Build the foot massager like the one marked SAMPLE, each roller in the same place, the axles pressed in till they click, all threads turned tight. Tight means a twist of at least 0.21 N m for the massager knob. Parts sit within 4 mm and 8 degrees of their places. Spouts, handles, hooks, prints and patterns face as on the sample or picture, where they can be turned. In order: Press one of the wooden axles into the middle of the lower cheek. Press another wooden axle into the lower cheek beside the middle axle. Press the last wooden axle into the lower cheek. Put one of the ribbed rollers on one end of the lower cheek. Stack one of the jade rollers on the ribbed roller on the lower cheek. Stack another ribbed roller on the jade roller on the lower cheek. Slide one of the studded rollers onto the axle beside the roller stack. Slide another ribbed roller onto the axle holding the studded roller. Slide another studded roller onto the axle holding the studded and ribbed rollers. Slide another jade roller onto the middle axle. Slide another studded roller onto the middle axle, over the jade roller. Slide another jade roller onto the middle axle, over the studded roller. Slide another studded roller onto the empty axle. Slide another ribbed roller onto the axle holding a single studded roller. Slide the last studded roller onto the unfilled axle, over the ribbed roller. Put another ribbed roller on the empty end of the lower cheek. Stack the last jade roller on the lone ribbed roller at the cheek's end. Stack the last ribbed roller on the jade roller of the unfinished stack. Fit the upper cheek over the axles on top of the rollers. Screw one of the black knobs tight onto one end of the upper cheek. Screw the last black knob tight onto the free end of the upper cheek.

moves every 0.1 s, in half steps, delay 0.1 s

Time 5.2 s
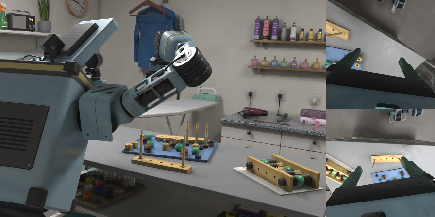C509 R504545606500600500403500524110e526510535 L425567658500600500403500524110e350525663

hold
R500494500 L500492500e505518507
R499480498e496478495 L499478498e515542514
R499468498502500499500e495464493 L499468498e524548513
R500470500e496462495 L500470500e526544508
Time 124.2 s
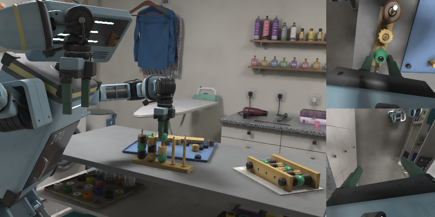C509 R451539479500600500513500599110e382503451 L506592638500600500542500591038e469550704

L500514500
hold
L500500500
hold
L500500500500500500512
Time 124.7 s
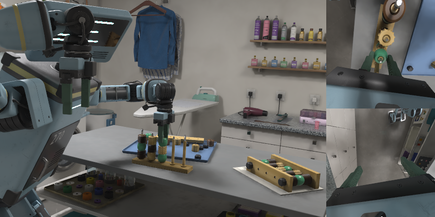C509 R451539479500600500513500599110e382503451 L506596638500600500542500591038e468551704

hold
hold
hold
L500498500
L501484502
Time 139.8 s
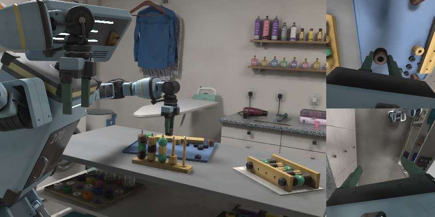C509 R451539479499600500513500599110e382502451 L513596691500600500541500591039e442551721

L508462400
L507464398
L506464401
L508462400500502500500
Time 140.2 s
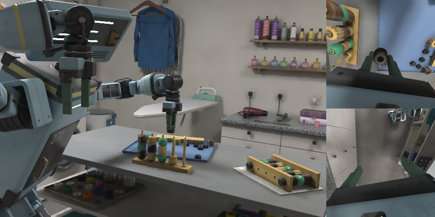C509 R451539479500600500513500599110e382503451 L514588670500600500541500591039e454549715

L508462400
L508464400
L507466404e558478442
L506470413e545462448
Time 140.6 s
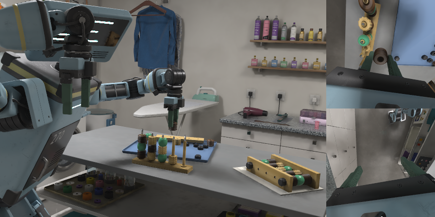C509 R451539479499600500513500599110e382503451 L516579646500600500542499591039e472546701

L504484433e532468459
L504498456
L501508478
L500514494
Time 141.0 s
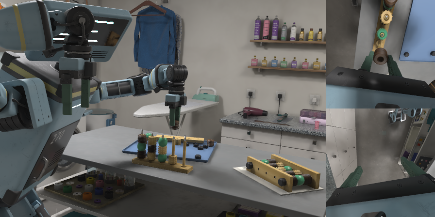C509 R451539479499600500513500599110e382503451 L517576633500600501542499591039e476542695

L500516500
L501512502
L501508502
L500506500
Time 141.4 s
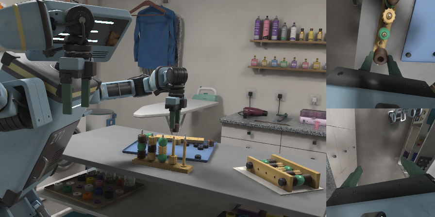C509 R451539479500600500513500599110e382503451 L517579633500600500542500591039e477543695

hold
hold
hold
L500512500
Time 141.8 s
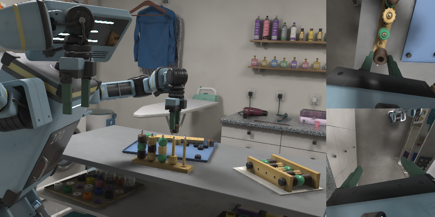C509 R451539479500600500513500599110e382503451 L517580633500600500542500591039e477544695

L500524500
L500532500
L500532500
L500534500
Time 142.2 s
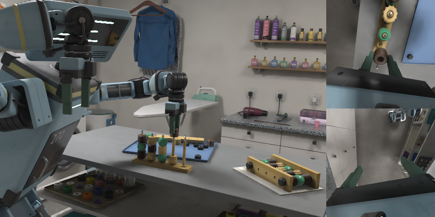C509 R451539479500600500513500599110e382503451 L517586632500600500542500591039e476546695

L500538500
L500548500
L501558502
L500558500e497518503
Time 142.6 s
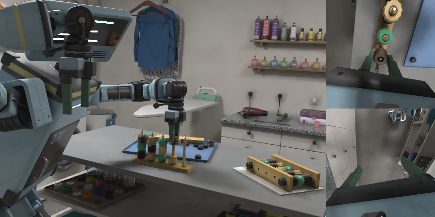C509 R451539479500600500513500599110e382503451 L517594632500600500542500591039e476550696

L500550500e497514503
L500538500e498512501
L500524500
L500512500
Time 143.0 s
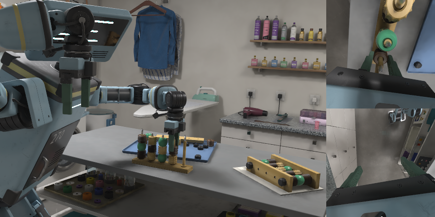C509 R451539479500600500513500599110e381503451 L517604633500600500542500591039e475553696

hold
hold
L500500500500500500512
hold
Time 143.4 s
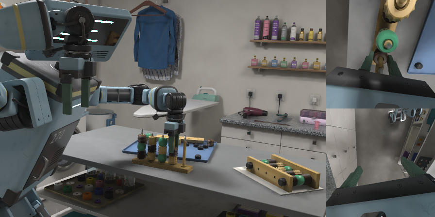C509 R451539479500600500513500599110e381502451 L517605633500600500542500591040e475554697

hold
hold
L500496500
L500480500
L500460500
